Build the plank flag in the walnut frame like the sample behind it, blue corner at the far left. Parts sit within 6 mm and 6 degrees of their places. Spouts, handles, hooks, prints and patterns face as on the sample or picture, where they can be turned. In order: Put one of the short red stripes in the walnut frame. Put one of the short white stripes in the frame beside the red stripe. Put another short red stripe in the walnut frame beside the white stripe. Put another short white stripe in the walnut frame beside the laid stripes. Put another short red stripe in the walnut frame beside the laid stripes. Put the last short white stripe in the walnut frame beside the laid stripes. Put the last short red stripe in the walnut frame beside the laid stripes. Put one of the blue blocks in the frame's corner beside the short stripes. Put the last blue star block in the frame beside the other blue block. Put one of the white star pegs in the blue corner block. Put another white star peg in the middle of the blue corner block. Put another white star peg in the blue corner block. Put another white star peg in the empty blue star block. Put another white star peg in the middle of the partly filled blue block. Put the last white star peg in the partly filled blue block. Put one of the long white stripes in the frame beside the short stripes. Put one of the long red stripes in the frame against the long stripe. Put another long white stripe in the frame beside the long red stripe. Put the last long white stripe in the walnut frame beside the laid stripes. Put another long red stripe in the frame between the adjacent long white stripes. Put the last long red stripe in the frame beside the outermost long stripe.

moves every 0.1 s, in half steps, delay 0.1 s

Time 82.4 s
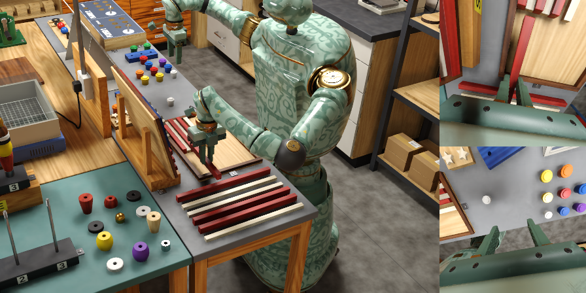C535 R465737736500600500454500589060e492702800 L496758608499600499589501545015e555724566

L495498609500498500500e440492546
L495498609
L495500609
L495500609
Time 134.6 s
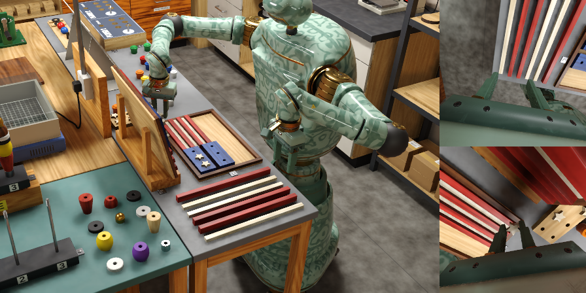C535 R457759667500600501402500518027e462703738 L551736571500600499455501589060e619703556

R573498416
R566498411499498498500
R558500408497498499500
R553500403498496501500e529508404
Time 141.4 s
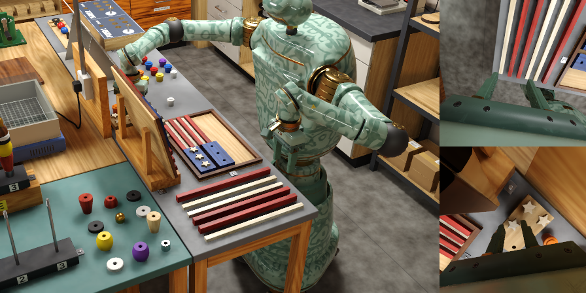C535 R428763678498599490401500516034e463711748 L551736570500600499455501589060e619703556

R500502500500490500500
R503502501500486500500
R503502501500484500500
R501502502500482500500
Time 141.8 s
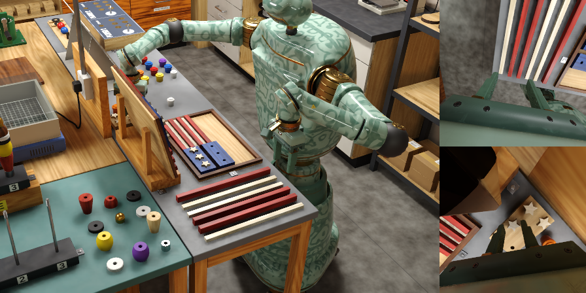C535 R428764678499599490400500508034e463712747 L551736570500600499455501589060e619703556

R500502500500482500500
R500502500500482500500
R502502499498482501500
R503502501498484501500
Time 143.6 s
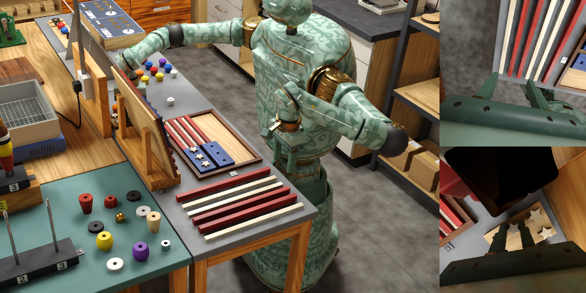C535 R429768678502599489401500486027e463715747 L551736570500600499455501589060e619703556

R501474502
R504466503500498500500
R512462503500496500500
R545468510500492500500
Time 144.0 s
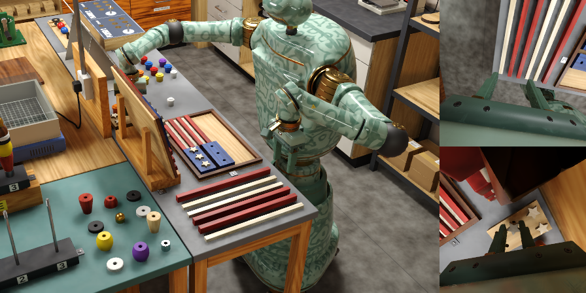C535 R429762678502599489401500485027e463713747 L551736570500600499455501589060e619703556

R574480511500486500500
R592490493502478499500
R596496469502474499500
R594500446502472499500
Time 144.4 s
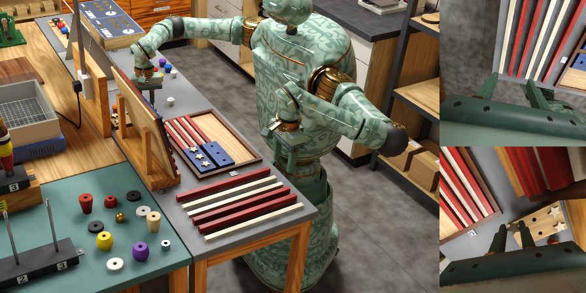C535 R445758678502599490404499474027e463710753 L551735571500600499455501589060e619703556

R589500435499470498500
R584500431499470498500
R582500430499470498500
R580498426500472500500
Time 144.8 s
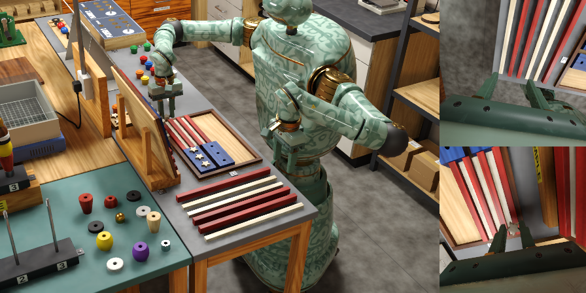C535 R463758664505600491411500454027e462710743 L551736570500600499455501589060e619703556

R578498423500472500500
R576498423499472498500
R576498423497472499500
R575498424498472501500e522510412
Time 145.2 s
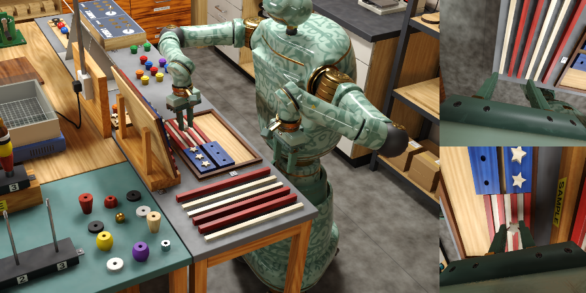C535 R480758648507599493423501436027e463709725 L551736570500600499455501589060e619703556

R574498422498472501500
R575500424497472499500
R575500424497472499500
R575498424500472500500
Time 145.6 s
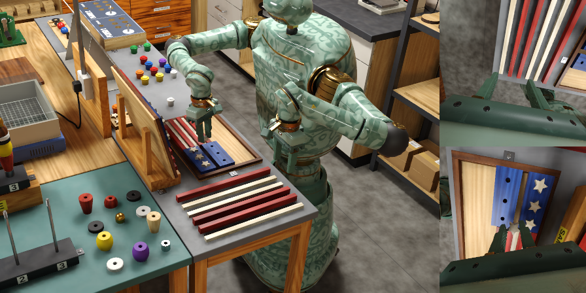C535 R496758632508599494438500421027e469711706 L551736570500600499455501589060e619703556

R572500428500472500500
R552508446498480501500
R528514471497490499500
R512512488497496499500
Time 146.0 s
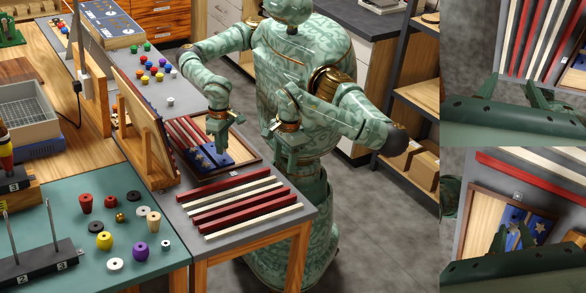C535 R509759618509600496453501412027e480711689 L551736570500600499455501589060e619703556

R506508495498498501500
hold
R500500500
hold
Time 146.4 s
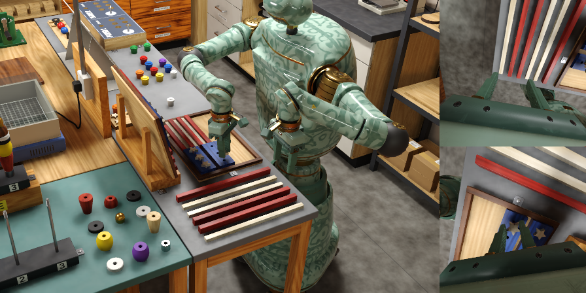C535 R510761617509599495454500411027e481713687 L551736570500600499455501589060e619703556

hold
hold
R503504501
R503508501
R503508501
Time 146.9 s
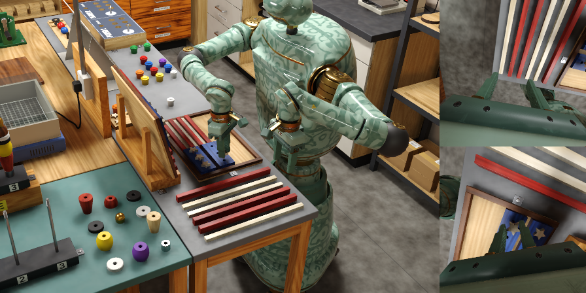C535 R510761617509599495454500411027e481713687 L551736570500600499455501589060e619703556

R502506499
R502504499
R501506502
R501508502
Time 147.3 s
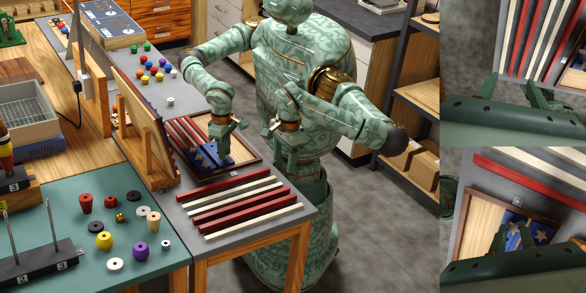C535 R510763617509599495454500411027e481714687 L551736570500600499455501589060e619703556

R501512502
R500516500
R500518500
R500514500
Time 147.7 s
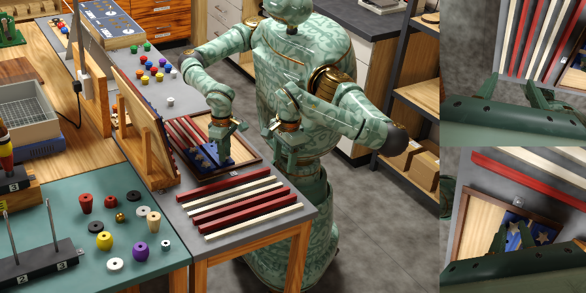C535 R510765617509599495454500411027e481716687 L551736570500600499455501589060e619703556

R501510502
hold
hold
R501502502
R501498502
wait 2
R500498500500500500510
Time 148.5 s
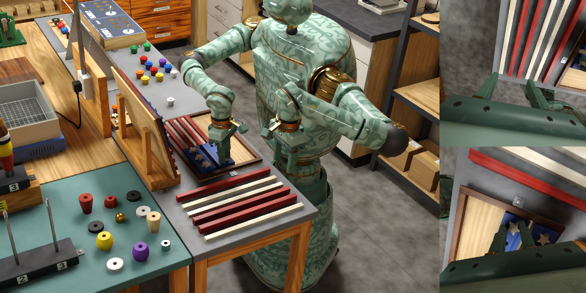C535 R511767617509599495454500411027e482717687 L551736570500600499455501589060e619703556

R500498500500502500507
hold
R501498502500500500500
R501496502
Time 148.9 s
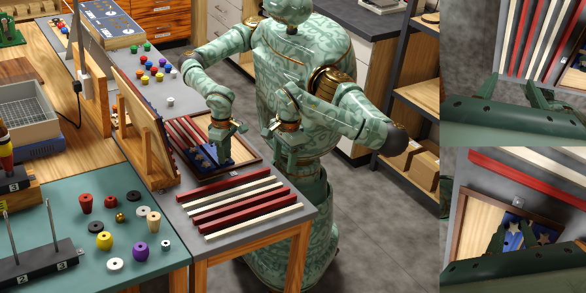C535 R510767617509599495453500412034e482716687 L551736570500600499455501589060e619703556

R501492502
R500486500
R500480500
R495478509500504500500
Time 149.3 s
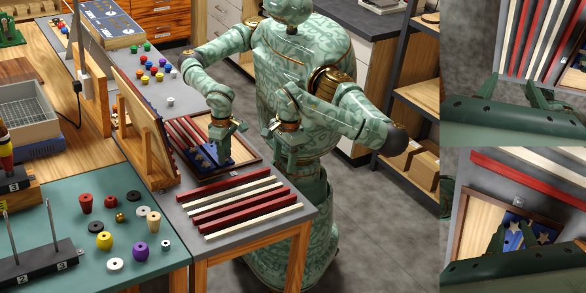C535 R510765617509599495454500411034e481715687 L551736570500600499455501589060e619703556

R486480522500510500500
R472484538497518499500
R457492558496528497500e454502566
R448498572496534497500
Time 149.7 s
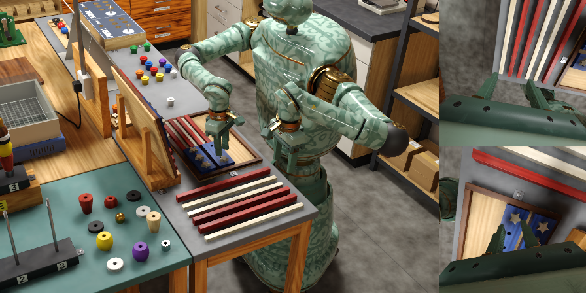C535 R507761621509599494447499415034e477712692 L551736570500600499455501589060e619703556

R447500574498536496500
R447500574497538495500
R447500574496538495500
R442500574496538497500
